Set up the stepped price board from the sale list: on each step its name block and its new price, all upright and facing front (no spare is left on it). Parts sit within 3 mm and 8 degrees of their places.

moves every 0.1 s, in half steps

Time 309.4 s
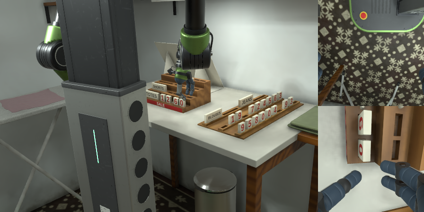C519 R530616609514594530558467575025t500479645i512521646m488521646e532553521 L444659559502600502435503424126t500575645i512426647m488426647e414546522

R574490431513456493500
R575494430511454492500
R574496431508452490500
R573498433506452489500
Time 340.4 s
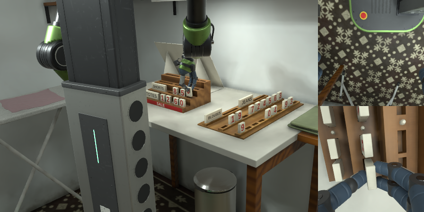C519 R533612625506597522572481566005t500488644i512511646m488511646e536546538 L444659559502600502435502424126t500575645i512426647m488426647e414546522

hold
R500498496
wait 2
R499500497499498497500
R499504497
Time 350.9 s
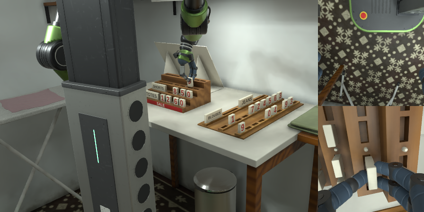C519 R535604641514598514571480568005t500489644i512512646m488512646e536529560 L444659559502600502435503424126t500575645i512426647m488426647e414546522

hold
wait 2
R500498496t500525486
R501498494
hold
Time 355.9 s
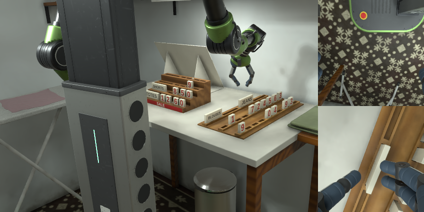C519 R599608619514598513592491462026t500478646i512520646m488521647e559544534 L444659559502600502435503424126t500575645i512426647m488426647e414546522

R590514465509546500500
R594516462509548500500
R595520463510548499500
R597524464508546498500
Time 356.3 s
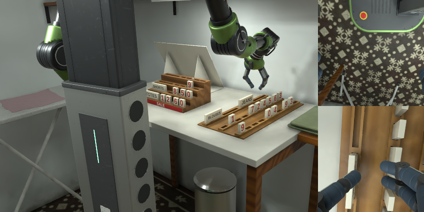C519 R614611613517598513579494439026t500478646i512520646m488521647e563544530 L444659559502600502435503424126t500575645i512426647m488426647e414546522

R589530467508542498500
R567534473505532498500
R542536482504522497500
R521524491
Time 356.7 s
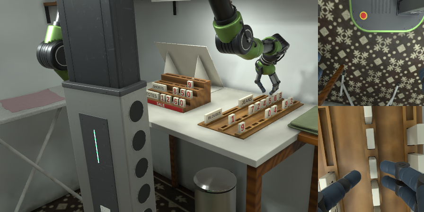C519 R625617610520597513567496426026t500478646i512520646m488521647e567543529 L444659559502600502435502424126t500575645i512426647m488426647e414546522

R509512496501506498500
hold
R499500497
hold
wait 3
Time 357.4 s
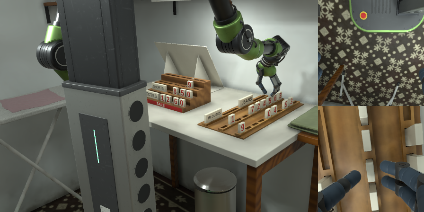C519 R625618609521597512566496425026t500478646i512520646m488521647e567543529 L444659559502600502435502424126t500575645i512426647m488426647e414546522

R497498501
hold
hold
hold
R496516498
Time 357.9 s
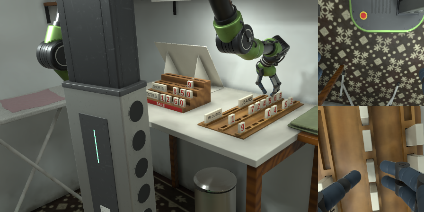C519 R625618610521597512566496425026t500478646i512520646m488521647e567543529 L444659559502600502435502424126t500575645i512426647m488426647e414546522

R496532498t500505500i500497500m500496500
R499542497i500496500m500495500
R499538497t500505500m500495500
R499526497t500505500i500496500m500495500
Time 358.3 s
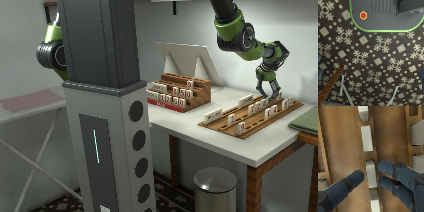C519 R625624610520597512566496425017t500483646i512517646m488516647e568542530 L444659559502600502435502424126t500575645i512426647m488426647e414546522

Rt500505500i500496500m500495500
Rt500505500i500496500m500495500
R498496499503500499500t500505500i500496500m500495500
R498474499505500498500t500501500i500496501m500499500
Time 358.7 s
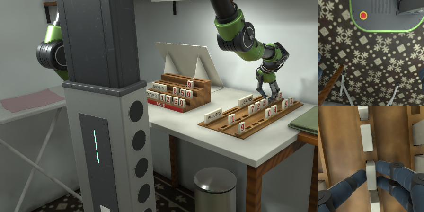C519 R625625610521597513566496425009t500487646i512514647m488513647e569541530 L444659559502600502435503424126t500575645i512426647m488426647e414546522

R498452499510496499500t500507497i500496499m500495498
R499432506516478500500t500518490i500488494m500486493
R496426511519456499500t500528483i500480489m500477489
R490430522515434497500t500529482i500477488m500476487
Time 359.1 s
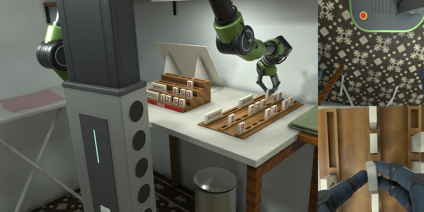C519 R625615611519595523576501435006t500490644i512513646m488512647e567544527 L444659559502600502435503424126t500575645i512426647m488426647e414546522

R480440528512420495500t500527484
R469450531507412492500
R460458531505408491500
R452464529506408489500
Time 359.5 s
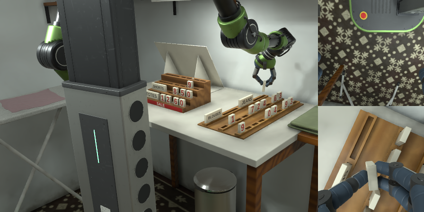C519 R620607616509593534597499477005t500490644i512513646m488512646e572539532 L444659559502600502435502424126t500575645i512426647m488426647e414546522

R450470525506408489500
R446474523506410489500
R445478522504410489500
R445482522504410489500
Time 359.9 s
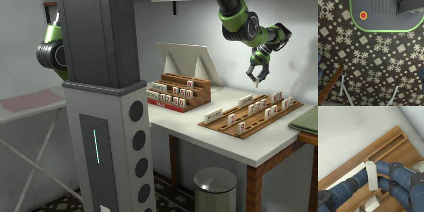C519 R612604620497592539596492526005t500490644i512513646m488512646e574534539 L444659559502600502435503424126t500575645i512426647m488426647e414546522

R445484522505408487500
R446486520503408486500
R446484520503408486500
R446484520503410486500
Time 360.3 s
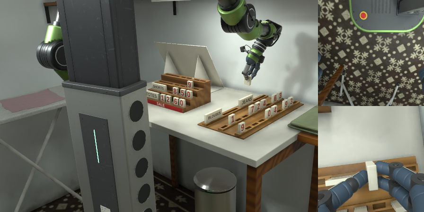C519 R603602624485592537571484569005t500490644i512513646m488512646e574528547 L444659559502600502435502424126t500575645i512426647m488426647e414546522

R446484519501410485500
R445486518502410483500
R445484518502410483500
R443484517500410484500
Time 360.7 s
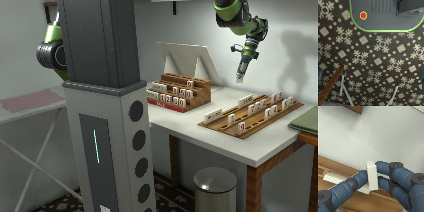C519 R594600627476593528528478594005t500490644i512513646m488512646e570523555 L444659559502600502435502424126t500575645i512426647m488426647e414546522

R443484517500410484500
R442486514498410483500
R442486514498408483500
R442484514498408483500t500526485i500476488m500475487
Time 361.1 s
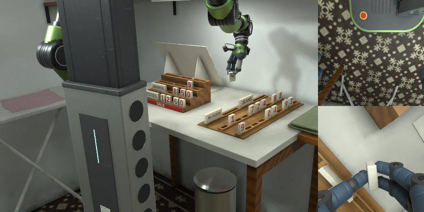C519 R585598629474595515477479595005t500490644i512513646m488512646e563522560 L444659559502600502435502424126t500575645i512426647m488426647e414546522

R440484513498410483500
R439484512497410485500
R437484511495410484500
R437484511495410484500
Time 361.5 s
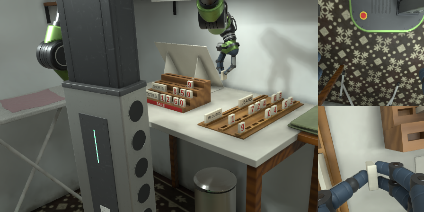C519 R576595631478598501433484572005t500490644i512513646m488512646e554524561 L444659559502600502435502424126t500575645i512426647m488426647e414546522

R437484511494410485500
R435486510494410485500
R435484510493408487500
R432486511493408487500
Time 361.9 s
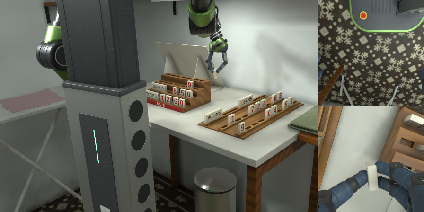C519 R566593633488599489405492531005t500490644i512513646m488512646e544528560 L444659559502600502435502424126t500575645i512426647m488426647e414546522

R432486511495408488500
R431488510494410490500
R428492511494410490500t500525486i500476487
R423500508494410490500
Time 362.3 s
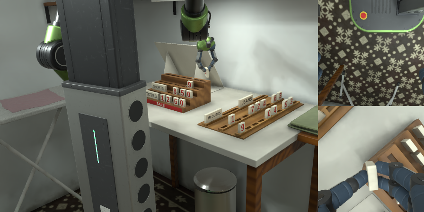C519 R555592635501599483402498481005t500490644i512513646m488512646e535533555 L444659559502600502435503424126t500575645i512426647m488426647e414546522

R420512504495410493500
R429534495493414496500
R442554489490422497500
R463564489491446500500
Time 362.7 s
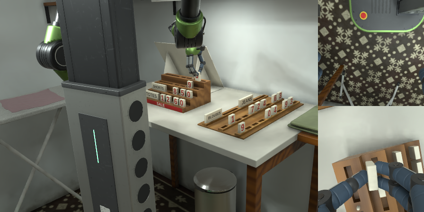C519 R544597635512598482421498439005t500490644i512512646m488512646e529539549 L444659559502600502435503424126t500575645i512426647m488426647e414546522

R482562492492470502500
R494544494
R499524497496496503500
hold
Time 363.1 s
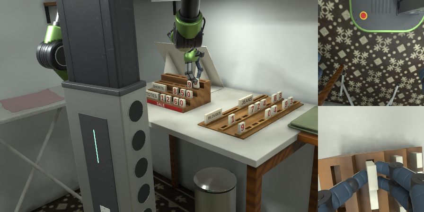C519 R543604634513597479426495433005t500490644i512512646m488512646e529539548 L444659559502600502435502424126t500575645i512426647m488426647e414546522

hold
hold
hold
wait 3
R502498496
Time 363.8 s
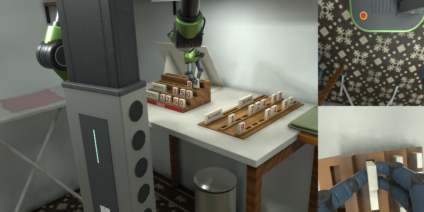C519 R543604634513597479426495433005t500490644i512512646m488512646e529539549 L444659559502600502435502424126t500575645i512426647m488426647e414546522

hold
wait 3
R500502496502498501500
R498506495501496503500
R499510493
